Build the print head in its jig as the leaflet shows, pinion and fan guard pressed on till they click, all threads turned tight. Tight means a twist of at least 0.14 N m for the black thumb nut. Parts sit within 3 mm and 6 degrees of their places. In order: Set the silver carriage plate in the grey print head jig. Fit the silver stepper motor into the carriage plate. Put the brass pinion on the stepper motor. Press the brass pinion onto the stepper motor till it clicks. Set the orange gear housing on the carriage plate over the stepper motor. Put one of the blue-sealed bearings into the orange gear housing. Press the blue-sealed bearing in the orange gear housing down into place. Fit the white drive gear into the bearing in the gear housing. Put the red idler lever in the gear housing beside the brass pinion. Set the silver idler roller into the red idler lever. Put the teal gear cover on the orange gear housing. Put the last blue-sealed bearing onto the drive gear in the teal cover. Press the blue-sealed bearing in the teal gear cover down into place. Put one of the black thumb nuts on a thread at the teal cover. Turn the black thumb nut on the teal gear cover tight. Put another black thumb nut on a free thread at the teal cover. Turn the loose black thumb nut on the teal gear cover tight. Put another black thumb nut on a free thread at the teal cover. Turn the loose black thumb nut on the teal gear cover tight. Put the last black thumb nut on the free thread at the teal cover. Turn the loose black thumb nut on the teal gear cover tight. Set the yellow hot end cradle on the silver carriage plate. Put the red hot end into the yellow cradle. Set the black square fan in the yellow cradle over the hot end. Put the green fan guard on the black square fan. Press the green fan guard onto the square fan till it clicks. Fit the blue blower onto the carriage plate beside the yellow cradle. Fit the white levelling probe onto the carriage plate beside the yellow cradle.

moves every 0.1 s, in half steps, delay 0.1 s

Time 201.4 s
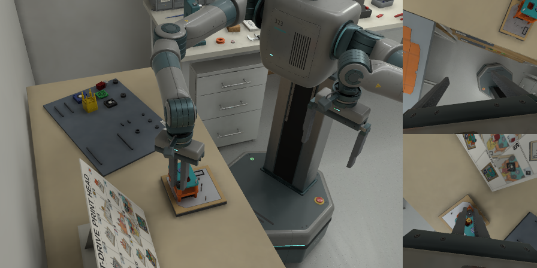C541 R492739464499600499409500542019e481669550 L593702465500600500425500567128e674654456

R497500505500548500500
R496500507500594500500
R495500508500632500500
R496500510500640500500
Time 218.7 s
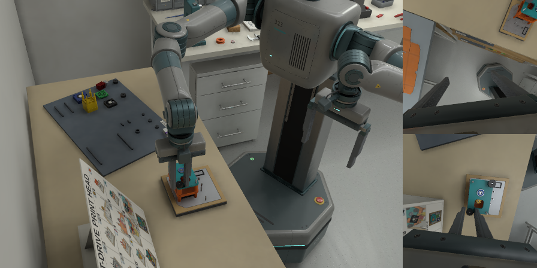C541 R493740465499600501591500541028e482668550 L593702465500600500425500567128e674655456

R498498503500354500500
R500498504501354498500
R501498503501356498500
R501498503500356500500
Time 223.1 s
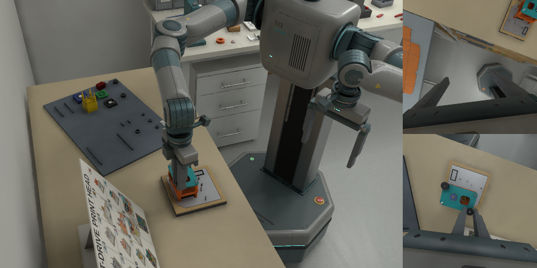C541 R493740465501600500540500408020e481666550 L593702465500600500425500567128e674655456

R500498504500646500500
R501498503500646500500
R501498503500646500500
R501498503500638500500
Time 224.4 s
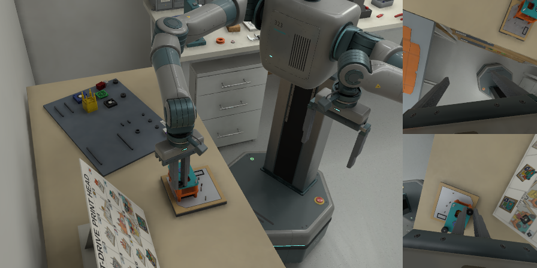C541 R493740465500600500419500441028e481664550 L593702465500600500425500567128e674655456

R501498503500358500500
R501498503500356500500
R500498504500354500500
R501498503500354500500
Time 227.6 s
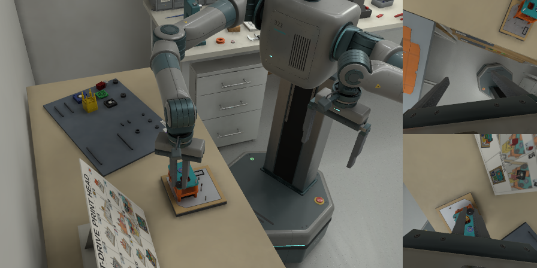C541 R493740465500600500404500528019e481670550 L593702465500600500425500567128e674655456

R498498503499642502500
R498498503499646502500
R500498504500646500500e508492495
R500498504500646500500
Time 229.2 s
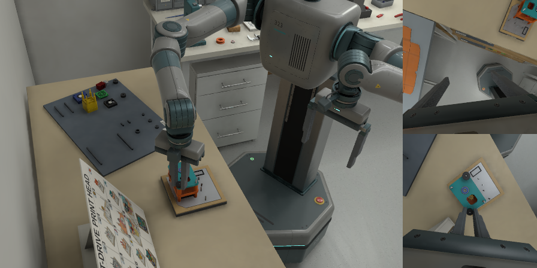C541 R493740465501600500587500450019e481667550 L593702465500600500425500567128e674655456

R500498504500646500500
R500498504500648500500
R500498504500648500500
R500498504500650500500
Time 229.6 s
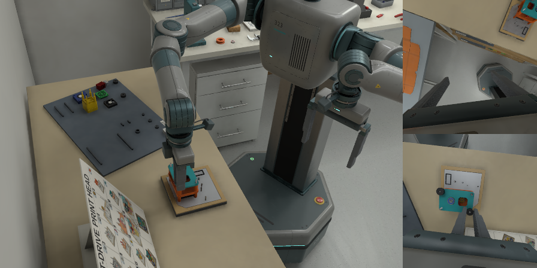C541 R493740465501600500520500402020e481666550 L593702465500600500425500567128e674655456

R500498504500648500500
R501498503500648500500
R500498504500640500500
R501498503500600500500
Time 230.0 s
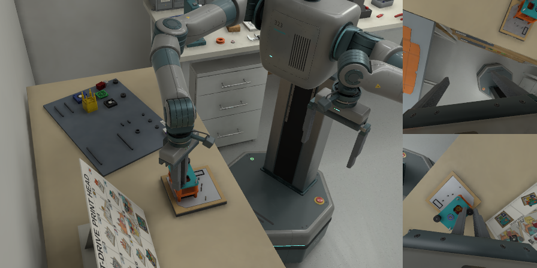C541 R493740465500600500439500421020e481665550 L593702465500600500425500567128e674655456

R501498503500556500500
hold
hold
hold
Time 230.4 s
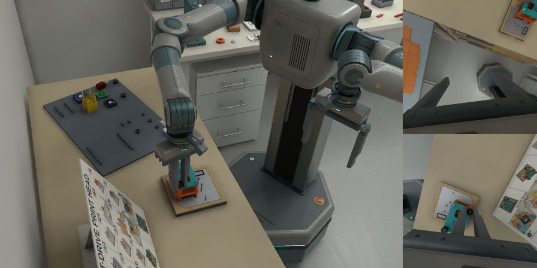C541 R493740465500600500417500445020e481664550 L593702465500600500425500567128e674655456

R501498503500502500513
hold
hold
hold
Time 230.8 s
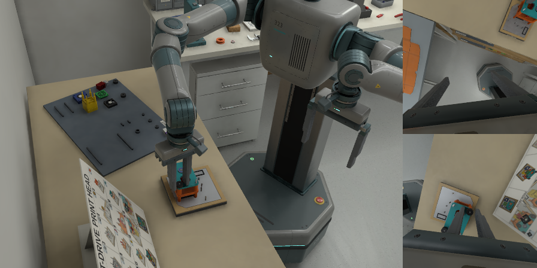C541 R493740465500600500416500446033e481664550 L593702465500600500425500567128e674655456

R500496504
R500488504
R500478504
R501470503
R499468506500498500500
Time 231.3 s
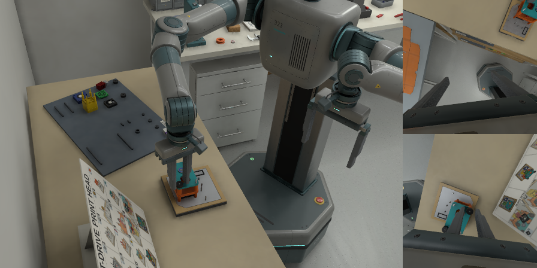C541 R493738465500600500416500446033e481664550 L593702465500600500425500567128e674655456

R492476521500488500500
R481486542500474500500
R464494581500450500500
R446498617498428499500
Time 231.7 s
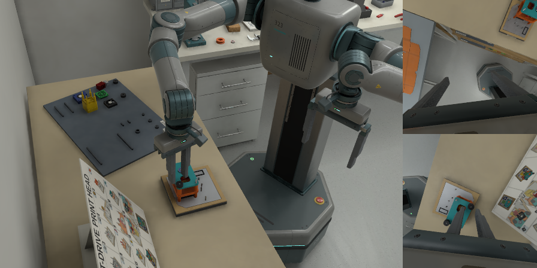C541 R491735469500600500421500438033e479661553 L593702465500600500425500567128e674655456

R434498645500412500500
R429498661501404498500e391492642
R428498665501400498500
R428498665503398499500
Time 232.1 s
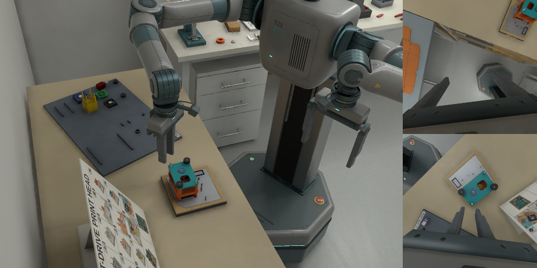C541 R480735492500600499461499408033e461659572 L592702466500600500425500567128e674655456

R427498664503396499500
R427498664502396501500
R425498666503398499500
R425500666503398499500
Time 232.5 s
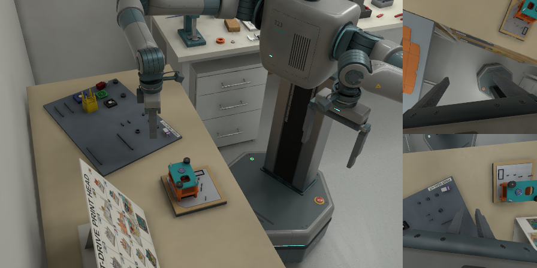C541 R468735520500600499520499402033e447659599 L593702465500600500425500567128e674655456

R426500666503398499500e471508661
R427500664503398499500
R427500664500398500500
R428504662500398500500
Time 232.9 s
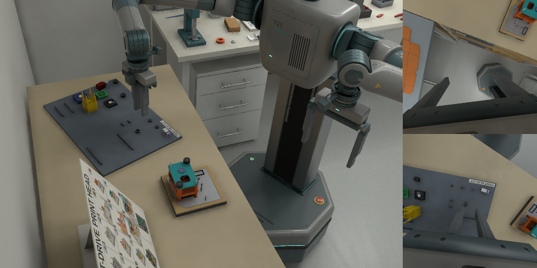C541 R455735547500600500572500430033e441661628 L593702466500600500425500567128e674655456

R427520664502398501500
R428538662502398501500
R430558659503400499500e531534647
R432566651503404499500e538528632
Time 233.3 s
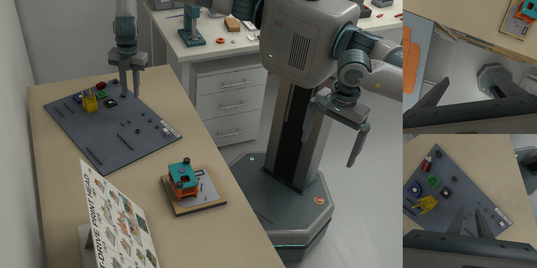C541 R442739575500600500599500483033e442666657 L593702466500600500425500567128e674655456

R443560630502418501500
R456548602502436501500
R473528563502460501500
R486514534502478501500
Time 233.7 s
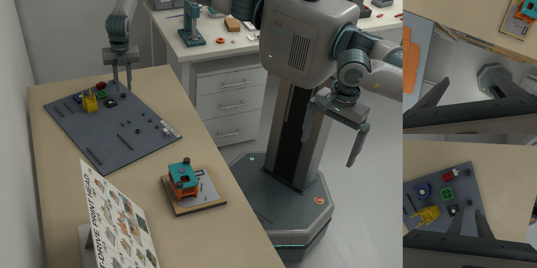C541 R433749596500600500596500529033e449671677 L592702466500600500425500567128e674656456

hold
hold
R502498501
hold
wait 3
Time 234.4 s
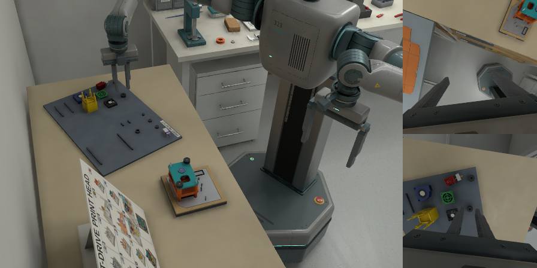C541 R431750598500600501594500534033e450672680 L592702466500600500425500567128e674656456

R504498498
hold
hold
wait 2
R502504501e499490494 Le498490499
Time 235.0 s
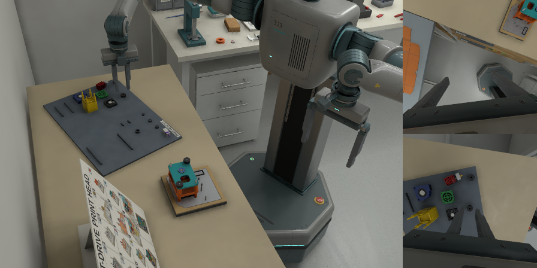C541 R432750598500600501594500534033e450672680 L592702466500600500425500567128e674656456

R503514499
R503526499
R503536499
R503536499
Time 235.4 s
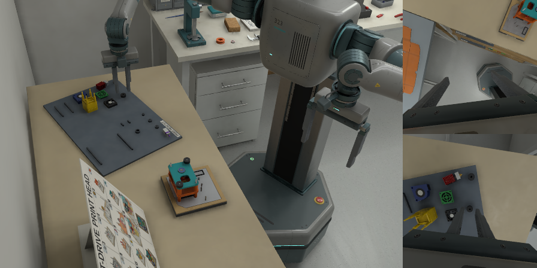C541 R432753598500600501594500534033e449671679 L592702466500600500425500567128e674654456

R502530501
R502520501
R502510501
hold
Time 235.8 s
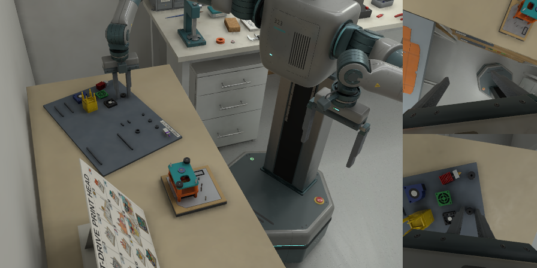C541 R432759598500600501594500534033e449672679 L592702466500600500425500567128e674654456

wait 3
R502498501
hold
hold
R502498501500500500467
hold
hold
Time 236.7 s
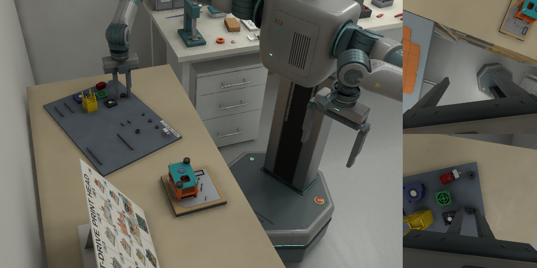C541 R432759598500600501594500534027e449672678 L592702466500600500425500567128e674654456

hold
R505492496500496500500
R508480486500492500500
R523454460500480500500
R542422425500462500500
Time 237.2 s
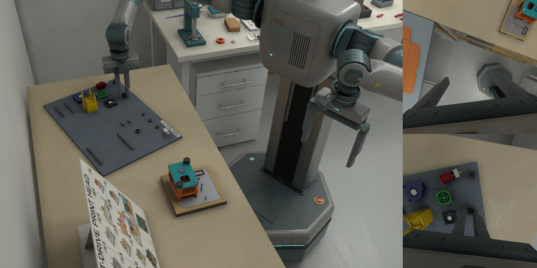C541 R432758597500600501593500536019e449672678 L592702466500600500425500567128e674654456

R564398389500442500500e467462409
R579386365500430500500e463452378
R586398353500422500500e465448358
R589422348500420500500e471456341
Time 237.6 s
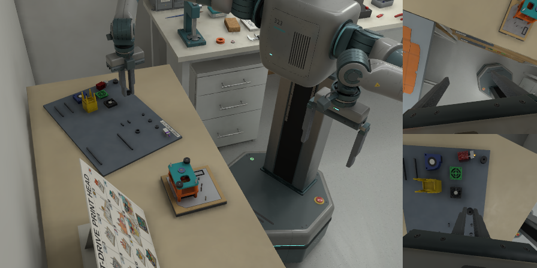C541 R441743581500600500579500561019e444667665 L592702466500600500425500567128e674654456

R588452347500420500500e480468335
R588474347500420500500e491476329
R588492347500420500500e502486327
R588498347498420499500e513492327
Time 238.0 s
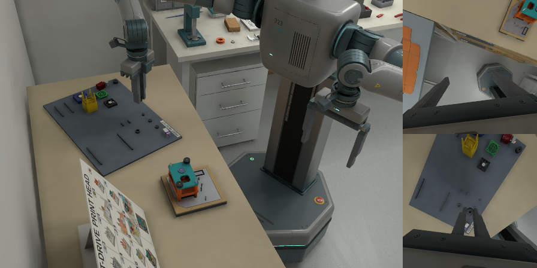C541 R455733555499600501543499590019e440660638 L592702465500600500425500567128e674654456

R588498347498420499500
R588498347498420499500
R588498347497420501500
R588498347497420501500
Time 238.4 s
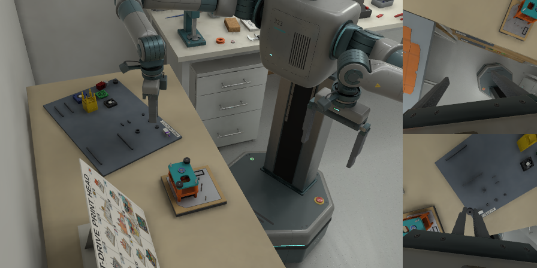C541 R470733529500600501497499600019e444659609 L593702465500600500425500567128e674654456

R587498349497420501500
R587498349497420501500e580508345
R585500348497420501500e590508351
R585498348497420501500e602506358
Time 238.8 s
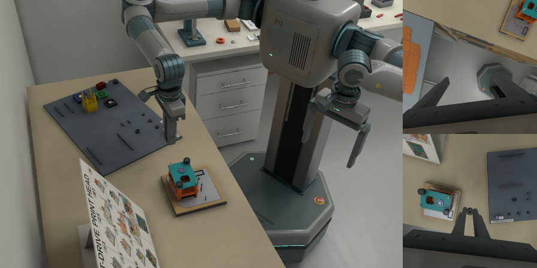C541 R485733502500600501451499587019e455661581 L593702465500600500425500567128e674654456

R580498356497424501500
R571498370497432501500
R556498398497446501500
R537498433496464502500
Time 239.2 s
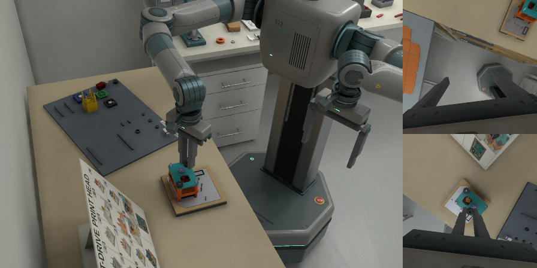C541 R499733477500600501418500557019e472662558 L593702465500600500425500567128e674654456

R517498466496480502500
hold
R499498497
R499498502
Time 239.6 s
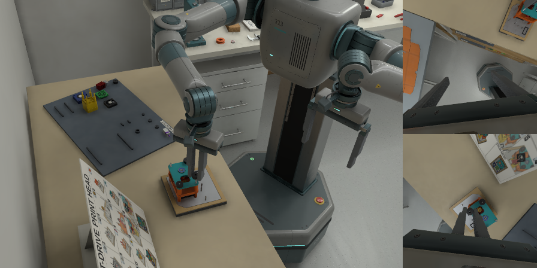C541 R504733468499600499410500543019e481663551 L593702465500600500425500567128e674654456

hold
hold
hold
hold
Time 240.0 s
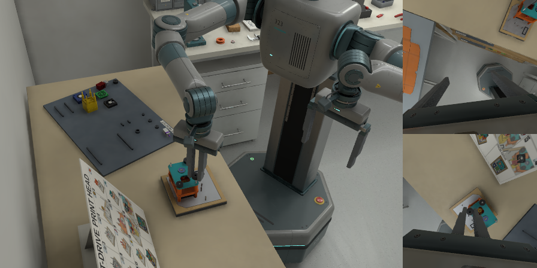C541 R504733468499600499410500543019e481663551 L593702465500600500425500567128e674654456

R497496505
hold
hold
R500498504
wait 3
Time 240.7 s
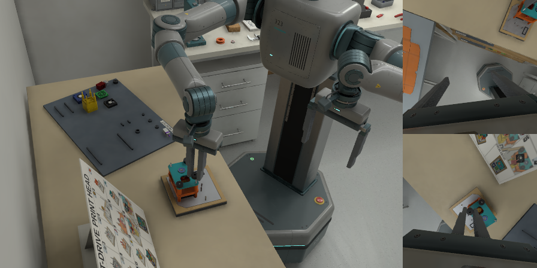C541 R504733468499600499410500543019e480663551 L593702465500600500425500567128e674654456

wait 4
R501500506500498500500
R504504509
R506510513
R507514516
R506514513
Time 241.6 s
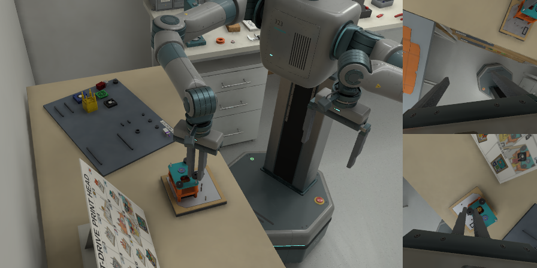C541 R504734469499600499409499542019e480663551 L593702465500600500425500567128e674654456

R504514509
R501512506
R500508504
R501504503
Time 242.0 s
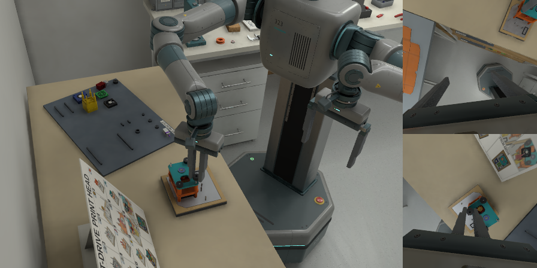C541 R505737470499600499409500542019e479664552 L593702465500600500425500567128e674654456

hold
R501500503
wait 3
R498500503
R498502503
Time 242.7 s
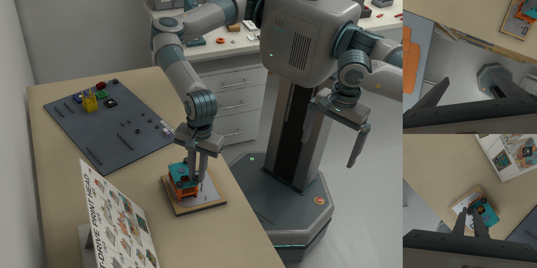C541 R505737470499600499409500542019e479665552 L593702465500600500425500567128e674654456

R498506503
R500510504
R500510504
hold
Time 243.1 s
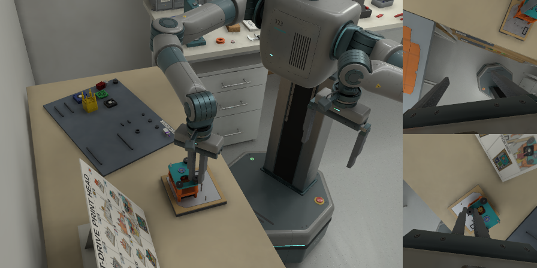C541 R505739470499600499409500542019e479666552 L593702465500600500425500567128e674654456

R499502502
R498500503
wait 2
R498500503500548500500
R499500502500594500500
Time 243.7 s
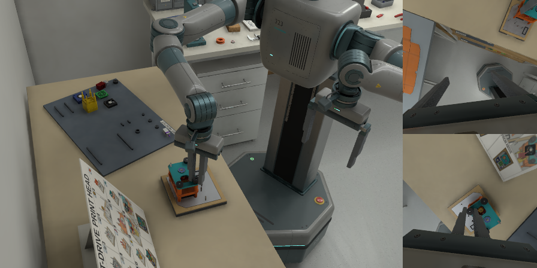C541 R505739470499600499409500542019e479666552 L593702465500600500425500567128e674654456

R499500502500632500500
R499500502500642500500
R499500502498646499500
R499500502498646499500
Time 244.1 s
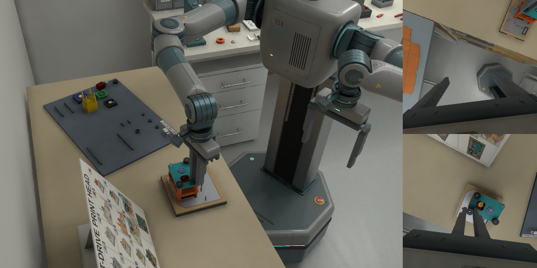C541 R505739470499600500450500587019e479666551 L593702465500600500425500567128e674654456

R498500503500646500500
R498500503500646500500
R498500503499648502500
R498500503499648502500
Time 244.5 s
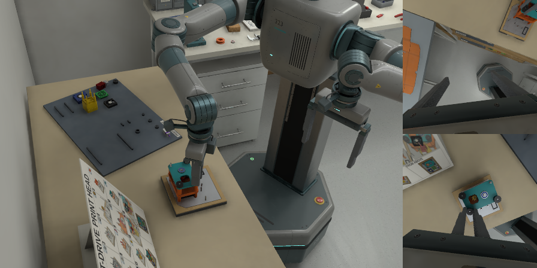C541 R505739470499600501532500595019e480665551 L593702465500600500425500567128e674654456

R498500503499646502500e508492495
R497500505500646500500
R497500505500646500500
R497500505499646502500
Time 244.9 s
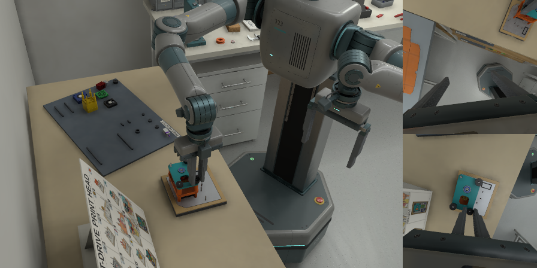C541 R505739470500600501592500538019e481664551 L593702465500600500425500567128e674654456

R497500505499646502500
R497500505500646500500
R497500505500646500500
R499500506500646500500e504488498
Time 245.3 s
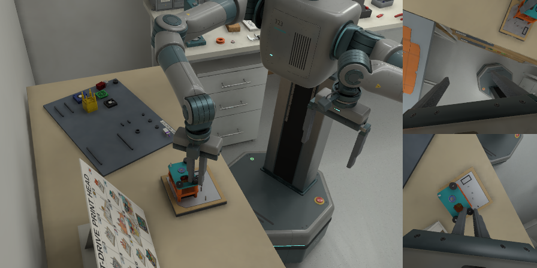C541 R505739470501600501590500456019e480662551 L593702465500600500425500567128e674654456

R499500506500648500500
R499500506500648500500
R499500506500646500500
R499500506500644500500
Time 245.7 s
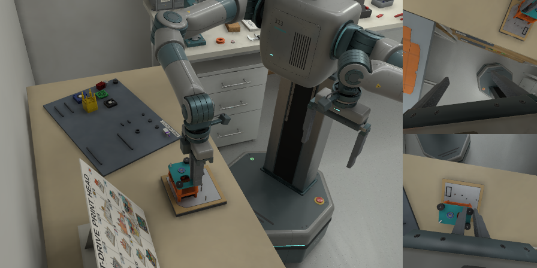C541 R505740470501600500525500403019e480659551 L593702465500600500425500567128e674654456

R500500504500644500500
R500500504500638500500
R500500504500598500500
R500500504500552500500
